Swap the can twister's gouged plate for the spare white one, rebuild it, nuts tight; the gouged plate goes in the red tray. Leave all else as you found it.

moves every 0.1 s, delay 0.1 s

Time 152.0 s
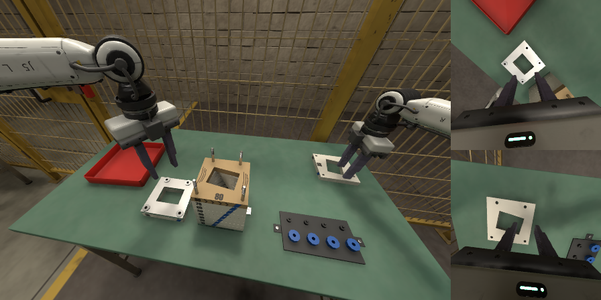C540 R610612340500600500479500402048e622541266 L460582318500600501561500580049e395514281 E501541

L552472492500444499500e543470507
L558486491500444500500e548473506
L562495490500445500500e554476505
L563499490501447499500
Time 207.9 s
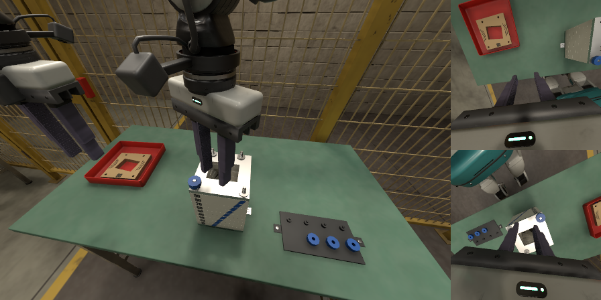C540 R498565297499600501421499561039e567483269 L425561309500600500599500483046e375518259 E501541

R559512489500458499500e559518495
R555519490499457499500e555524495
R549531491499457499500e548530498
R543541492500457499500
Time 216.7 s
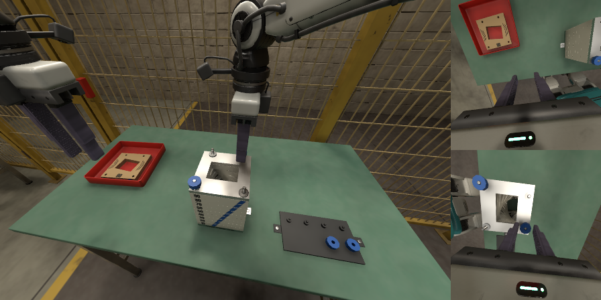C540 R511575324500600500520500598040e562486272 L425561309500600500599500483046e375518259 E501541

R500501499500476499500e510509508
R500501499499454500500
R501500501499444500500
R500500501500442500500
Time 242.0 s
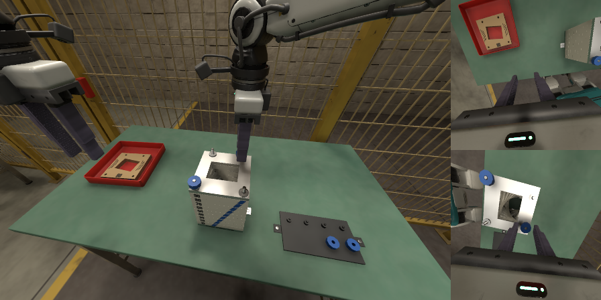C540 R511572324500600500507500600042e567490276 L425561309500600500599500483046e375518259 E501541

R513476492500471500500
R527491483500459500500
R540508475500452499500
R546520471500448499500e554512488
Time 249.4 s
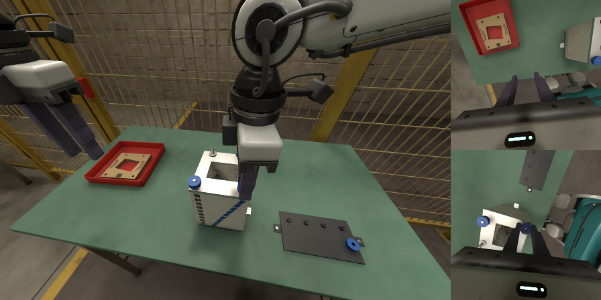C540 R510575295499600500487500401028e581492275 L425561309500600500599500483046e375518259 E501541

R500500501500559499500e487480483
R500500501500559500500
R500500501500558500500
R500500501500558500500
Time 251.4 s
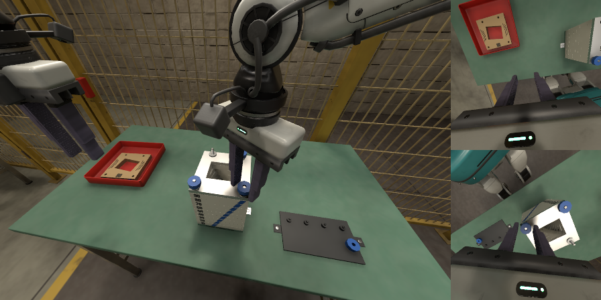C541 R510575295500600500426500567040e574482266 L425561309500600500599500483046e374518259 E501541

R500500500500443500500
R500500501500442500500
R500500500500442500500e508517514
R500500500500443500500
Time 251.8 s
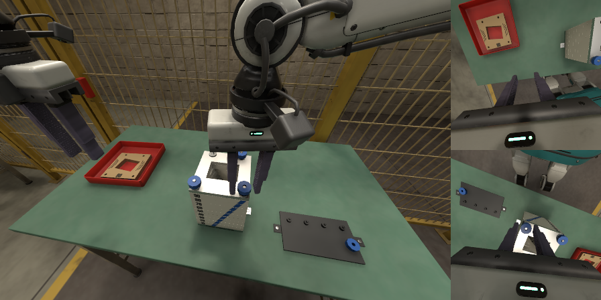C540 R510575296500600500401500486040e580491274 L425561309500600500599500483046e375518259 E501541

R500500500500443500500
R500501500500443500500
R500501500500443500500e504516511
R500500500500442500500
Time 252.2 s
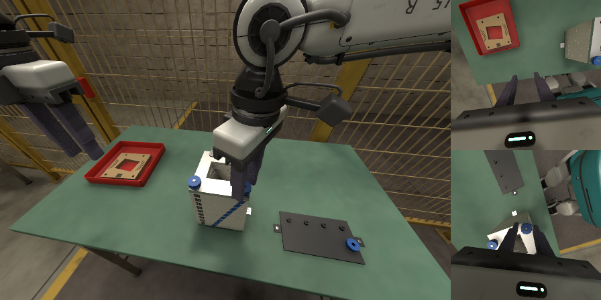C540 R510575296500600500438500422040e583499280 L425561309500600500599500483046e375518259 E501541

R500500500500442500500
R500500500500443500500e501515509
R500500500500443500500
R499500500500442500500
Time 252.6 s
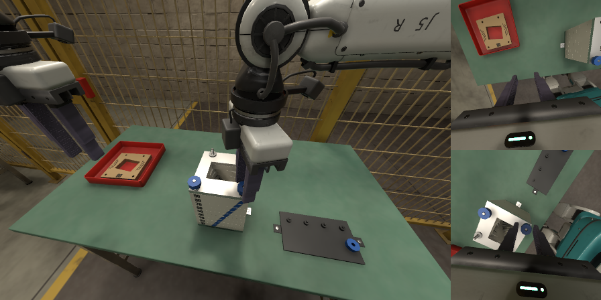C541 R510575296500600501530501405040e584506284 L425561309500600500599500483046e374518259 E501541

R500501500500442499500e499515508
R500500500500443499500
R500500500500443500500
R500500499500442500500e499513506
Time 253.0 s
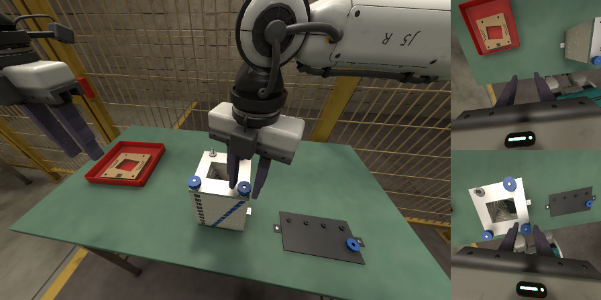C540 R510575296500600500592500461040e585513287 L425561309500600500599500483046e375518259 E501541

R500500500500442499500
R500500500500443499500
R500501500500443500500
R500501500500442500500e498511504
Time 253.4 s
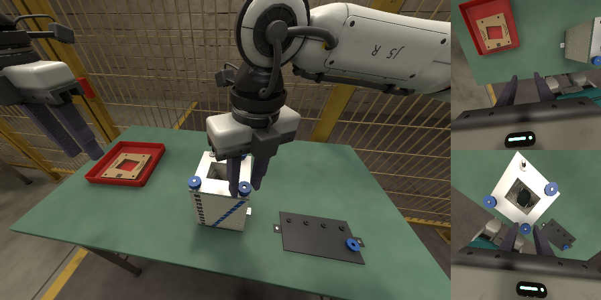C540 R510575296500600500589500545040e584519290 L425561309500600500599500483046e375518259 E501541

R500500500500446500475
R500500500500467500500
R500500500500488499500
hold
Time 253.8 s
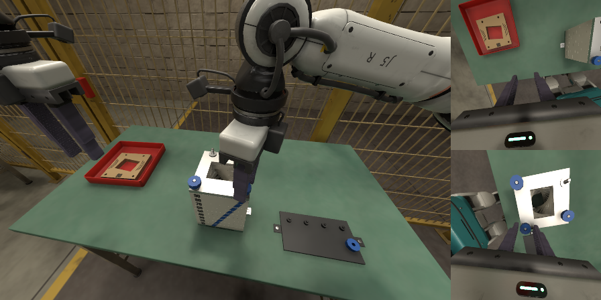C540 R510575296500600500546500589040e584524292 L425561309500600500599500483046e375518259 E501541

hold
hold
hold
hold
R500500501501525500500
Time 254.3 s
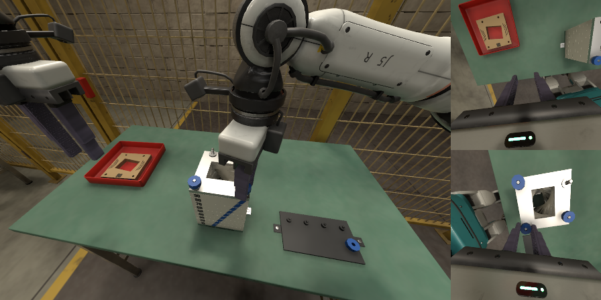C540 R510575295500600500545500589029e583524292 L425561309500600500599500483046e375518259 E501541

R500500501501549500500
R500500501500558500500e504486494
R500500501501558500500
R500500501501558500500
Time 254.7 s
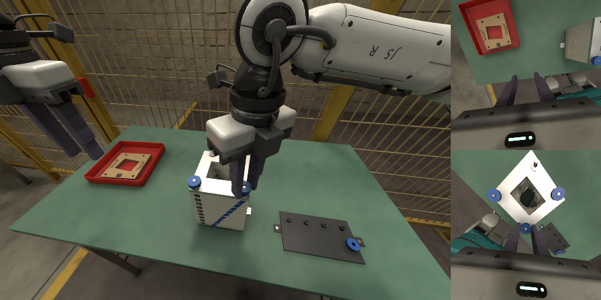C540 R510574295500600500591500541029e584520291 L425561309500600500599500483046e375518259 E501541

R500500501500558500500e502485494
R500500501500558500500
R500500501501558500500
R500500501501557500500e500484492
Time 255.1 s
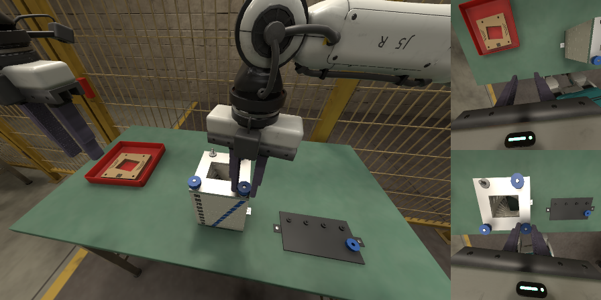C540 R510575295500600500590500456029e584514288 L425561309500600500599500483046e375518259 E501541

R500500501500557500500
R500500501500558500500
R500500501500558500500e498482490
R500500501500558500500
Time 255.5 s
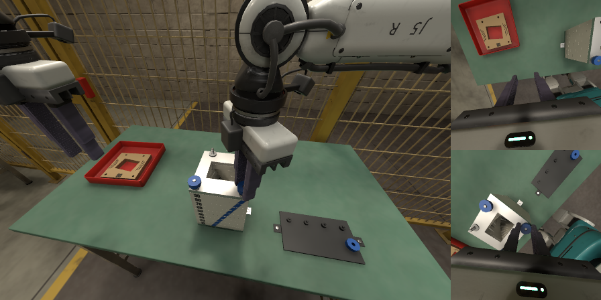C540 R510575295500600500525500403029e584508285 L425561309500600500599500483046e375518259 E501541

R500500501500558500500
R500500501500557499500
R500500501500557499500e495481488
R500500501500558500500
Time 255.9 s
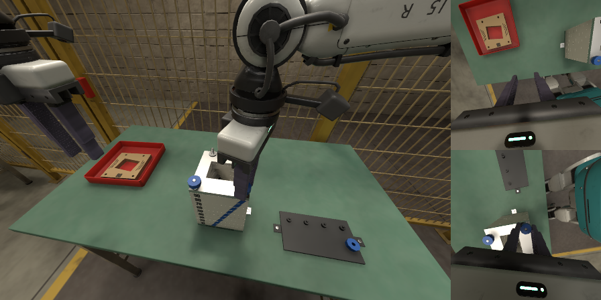C540 R510575295500600500442500418029e583500281 L425561309500600500599500483046e375518259 E501541

R500500501500558500500
R500500501500558500500
R500500501500558500500e491479485
R500500501500557500500
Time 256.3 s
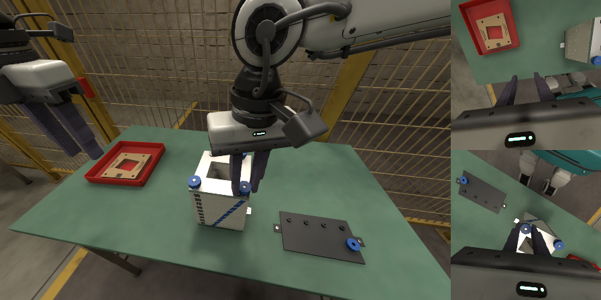C540 R510575295500600500400500492029e581493275 L425561309500600500599500483046e375518259 E501541

R500500501500557500500
R500500501500558500500
R500500501500558499500e484481480
R500500501500558499500
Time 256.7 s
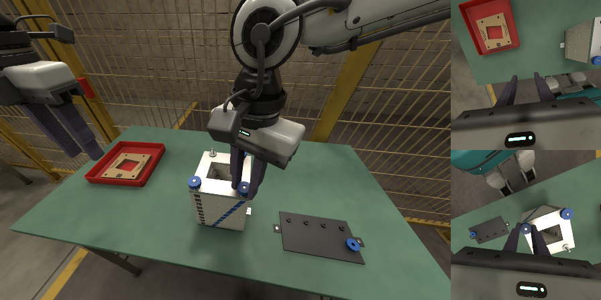C540 R510575295499600500430500571029e576485269 L425561309500600500599500483046e374518259 E501541

R500500501500554499511
R500500501500533499500
R500500501500512499500
hold
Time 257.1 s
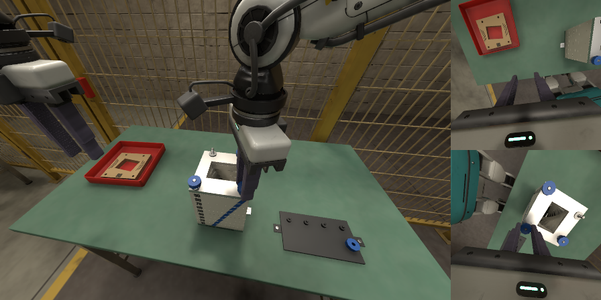C540 R510575296500600500484500599032e570478261 L425561309500600500599500483046e375518259 E501541

hold
R500500499500499500500
R500500499500495500500
R500500499500475500500
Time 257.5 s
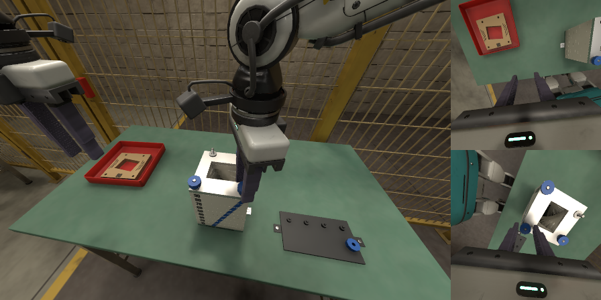C540 R510575296500600500484500599040e570478261 L425561309500600500599500483046e375518259 E501541

R500500500500454500500
R501500500500445500500
R501500500500443500500
R500500500500442500500e511517517
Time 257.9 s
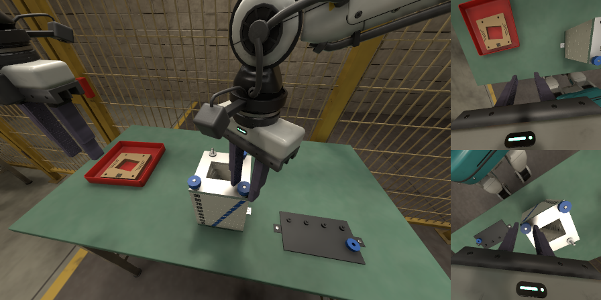C540 R510575295500600500426500567040e575483267 L425561309500600500599500483046e375518259 E501541

R500501500500442500500
R500501500500443500500
R500500500500443500500
R500500500500443500500
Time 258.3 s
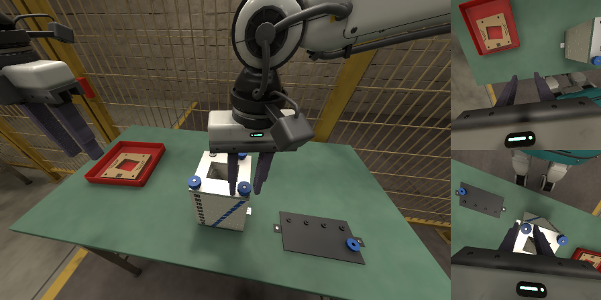C540 R510575295500600500401500486040e580491274 L425561309500600500599500483046e375518259 E501541

R500500500500443500500e505516512
R500500500500442500500
R499500500500442500500
R500501500500443500500e502516510
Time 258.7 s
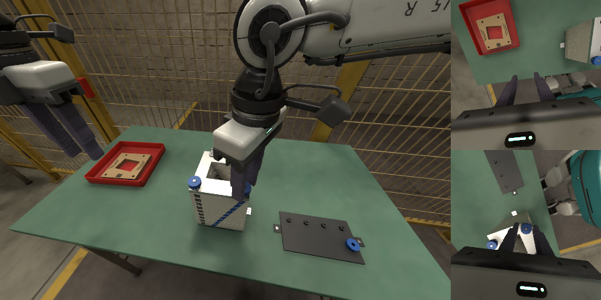C540 R510575295500600500447500415040e583499280 L425561309500600500599500483046e375518259 E501541

R500500500500443500500
R500500500500442500500
R500500500500442500500
R500500500500443500500e499515508
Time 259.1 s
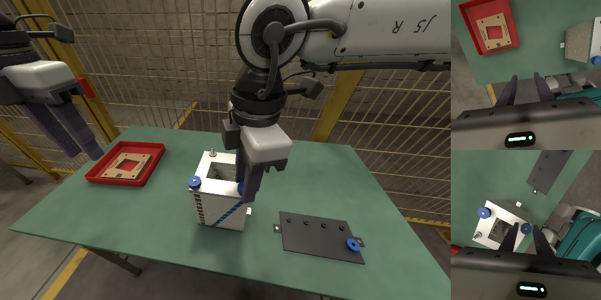C540 R510575296500600500530500405040e584507284 L425561309500600500599500483046e374518259 E501541

R500501500500443499500
R500501500500443499500e498513507
R500500500500442500500
R500500500500442500500
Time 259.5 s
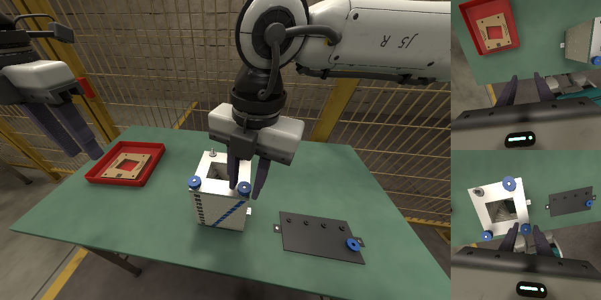C540 R510575296500600500592500461040e585513288 L425561309500600500599500483046e375518259 E501541

R500500500500443499500e498513506
R500500500500443499500
R500500500500442500500
R500500500500442500500e498511504
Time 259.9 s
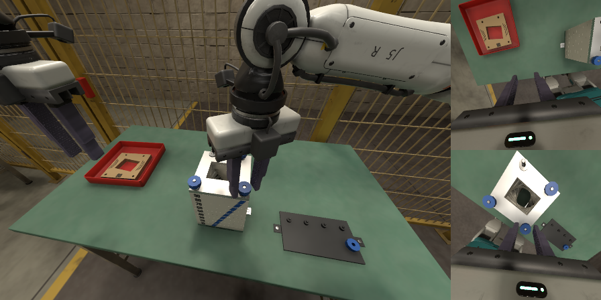C540 R510575296500600500589500545040e584520290 L425561309500600500599500483046e375518259 E501541

R500500500500447500475
R499500500500467500500
R500500500500488499500
hold
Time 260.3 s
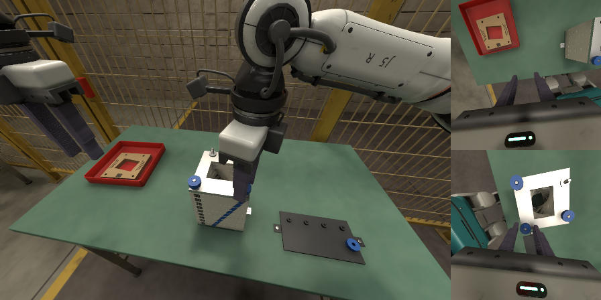C540 R510575295500600500546500589030e583524292 L425561309500600500599500483046e375518259 E501541

hold
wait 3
R501500501501524500500
R501501501501548500500
R501501501500558500500e503485494
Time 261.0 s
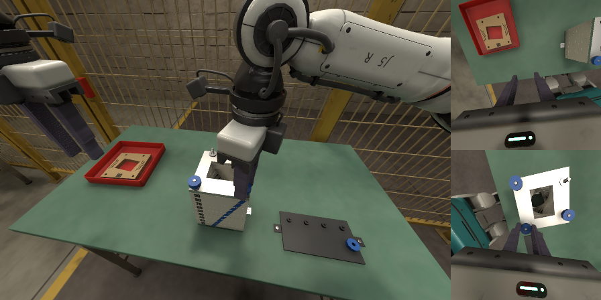C540 R510575295500600500557500582029e583523292 L425561309500600500599500483046e375518259 E501541

R501501501500559500500
R501501501500559500500
R500501500500558500500
R500500500500558500500e501483493
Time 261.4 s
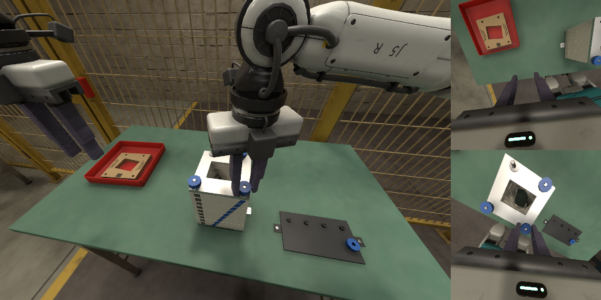C540 R510575296500600500600500510029e584518290 L425561309500600500599500483046e375518259 E501541

R500500500500559500500
R500500500500558500500
R500500501500557500500
R500500501500558500500e499484492
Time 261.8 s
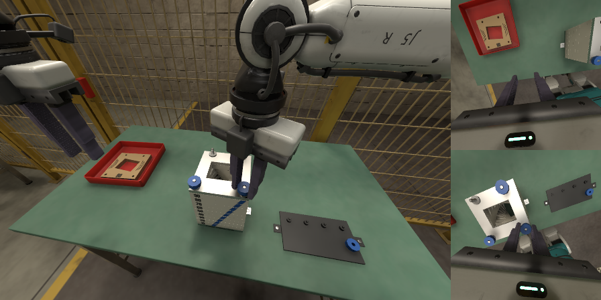C540 R510575295500600500571500430029e585511287 L425561309500600500599500483046e375518259 E501541

R500500501500558500500
R500500501500558500500e498482490
R500500501500558500500
R500500501500557500500
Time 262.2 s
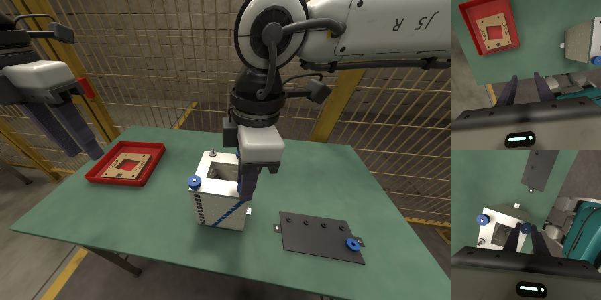C540 R510575295500600500492500400029e584504283 L425561309500600500599500483046e375518259 E501541

R500500501500557500500e496483489
R500500501500558500500
R500501501500558500500
R500501501500558500500e493481486
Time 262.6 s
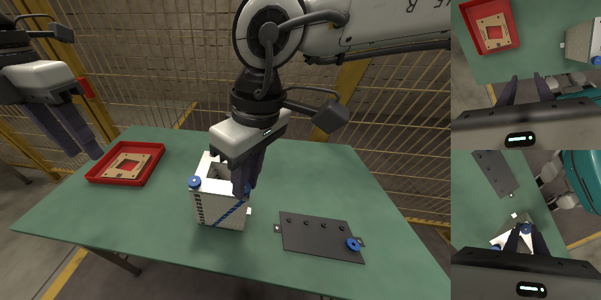C540 R510575295500600500419500441029e582497278 L425561309500600500599500483046e375518259 E501541

R500501501500558500500
R500501501500558500500
R500501501500557500500
R500500501500557500500e487480482
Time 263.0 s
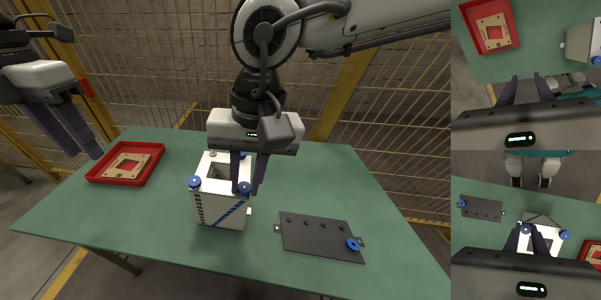C540 R510575295500600500403500525029e579489272 L425561309500600500599500483046e375518259 E501541

R500500501500558500500
R500500501500558500500
R500500501500553499511
R501500501500533499500
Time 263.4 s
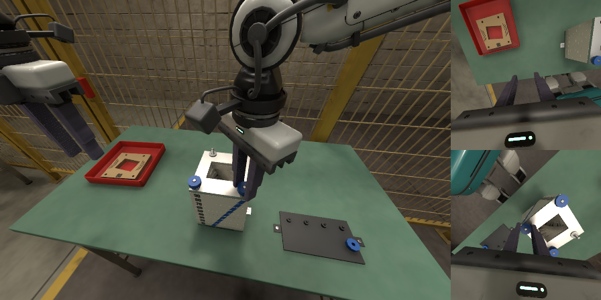C540 R510575295499600500456500590029e573481265 L425561309500600500599500483046e375518259 E501541

R501500501500512500500
hold
hold
hold
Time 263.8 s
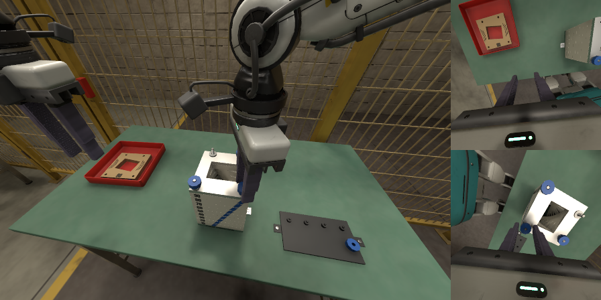C540 R510575296499600500485500599039e571479262 L425561309500600500599500483046e375518259 E501541

R499500499500496499500
R499500499500476499500
R500501500500454500500
R501501501500444501500
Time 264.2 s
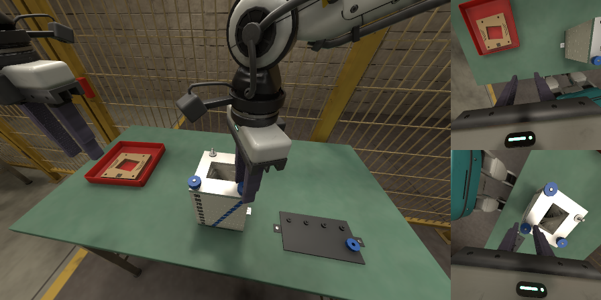C540 R510575295501600500470500595040e572480263 L425561309500600500599500483046e375518259 E501541

R501500500500442500500
R500500500500442500500
R499500500500443500500e510516514
R500500500500443500500
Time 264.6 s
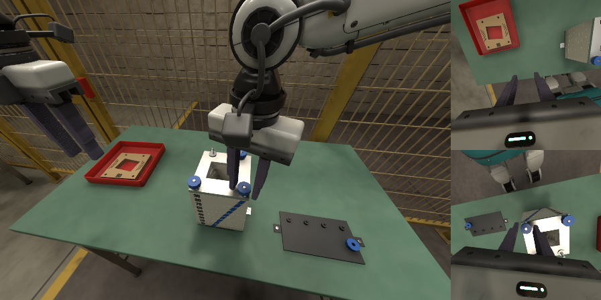C540 R510575296500600500408500539040e578488272 L425561309500600500599500483046e375518259 E501541

R500500500500443500500
R500500500500442500500
R500500500500442500500e506517512
R500500500500443500500
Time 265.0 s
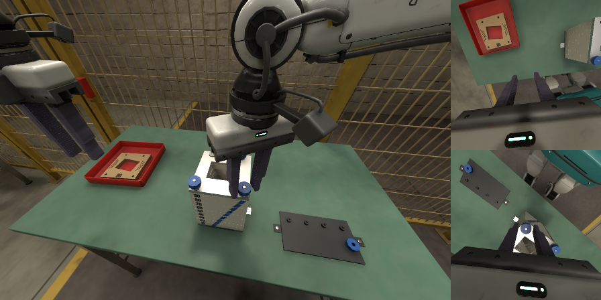C540 R510575295500600500411500455040e582496278 L425561309500600500599500483046e375518259 E501541

R500500500500443500500
R500501500500443500500e503516510
R500501500500442500500
R500500500500442500500
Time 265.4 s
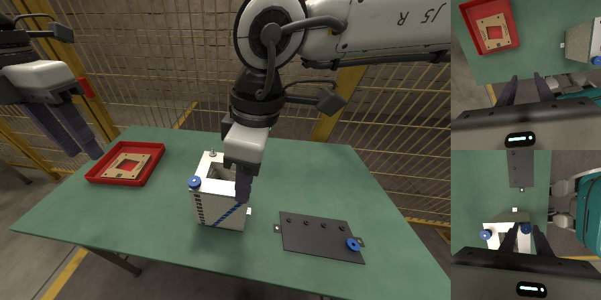C540 R510575295500600500476500403040e584503282 L425561309500600500599500483046e374518259 E501541

R500500500500443500500e501515508
R500500500500443499500
R500500500500442499500
R500500500499442500500e499514507
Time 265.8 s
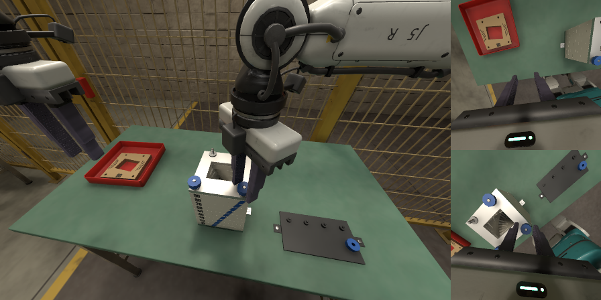C540 R510575296500600501559501419040e585510286 L425561309500600500599500483046e374518259 E501541

R500501500499443500500
R500500500500443500500
R500500500500442500500
R500500500500442500500e497512505
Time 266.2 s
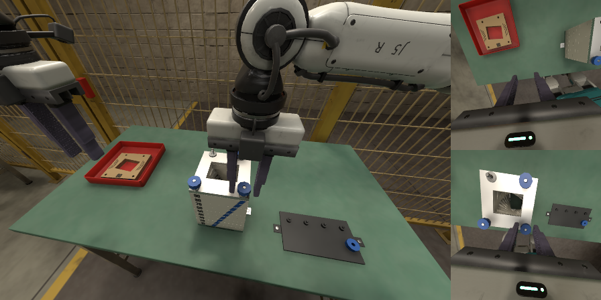C540 R510575296500600500600500493040e584517289 L425561309500600500599500483046e374518259 E501541

R500501500500443500500
R500500500501443500500
R500500500501446500475
R500500500500466499500e498504502
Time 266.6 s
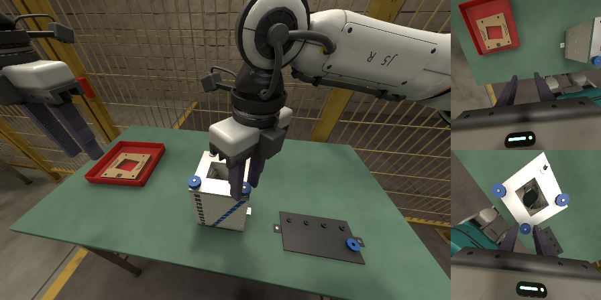C540 R510575296499600500570500572040e584523292 L425561309500600500599500483046e375518259 E501541

hold
hold
R500500500500500500500
hold
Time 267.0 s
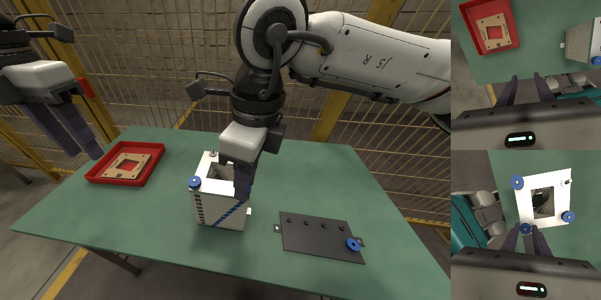C540 R510575295500600500545500589028e583524292 L425561309500600500599500483046e375518259 E501541

hold
hold
R501500501501524500500
R501500501501549500500
R501501501500558500500
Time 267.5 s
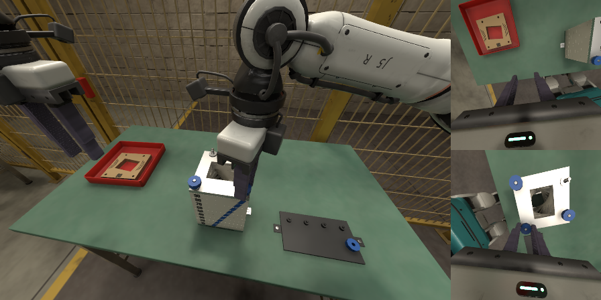C540 R510575295500600500557500582028e583524292 L425561309500600500599500483046e375518259 E501541

R501501501500558500500e502485494
R500501501500558500500
R500501501500559500500
R500500501500559500500
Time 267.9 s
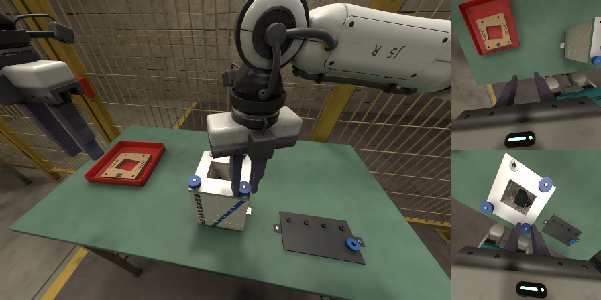C540 R510575296500600500599500510027e584518290 L425561309500600500599500483046e375518259 E501541

R500500501500558500500e501484493
R500500501500557500500
R500500501500557500500
R500500501500558500500e499484492
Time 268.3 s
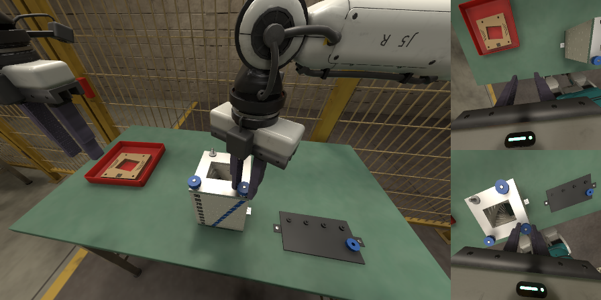C540 R510575296500600500572500430027e584512287 L425561309500600500599500483046e375518259 E501541

R500500501500558500500
R500500501500558500500
R500500501500558500500e497482490
R500500501500558500500
